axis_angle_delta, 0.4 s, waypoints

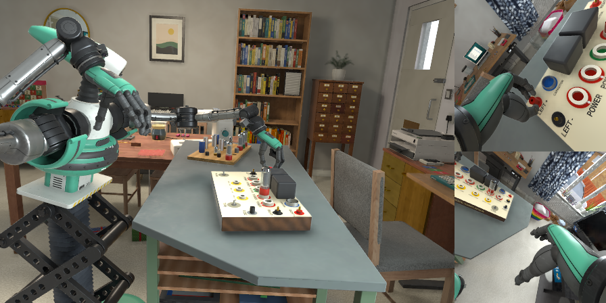R 340 -327 290, 1 0 -100, 100 0 1, 96, tips 15 -12 123, 21 106 124, 4 106 125, -13 107 122, -28 104 102. L 679 201 77, -1 -1 -100, -97 25 0, 20, tips 17 -28 124, 24 -64 125, 6 -63 125, -10 -42 57, -22 -41 52. Base. Camera 684 -1038 433, -13 96 -24, 99 15 5

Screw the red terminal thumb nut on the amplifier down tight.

right position: 0.1 0.0 0.0; rotation: 0.25 0.97 -0.05 0.5
left position: 0.0 0.0 -0.2; rotation: 0.00 0.01 1.00 51.2; gripper: 2.1; thumb: -0.2 0.0 0.0; index: -0.1 -0.1 0.0; middle: 0.1 -0.2 0.1; ring: 0.0 0.1 0.5; little: 0.0 0.1 0.5
base: 0.0 0.0 0.0
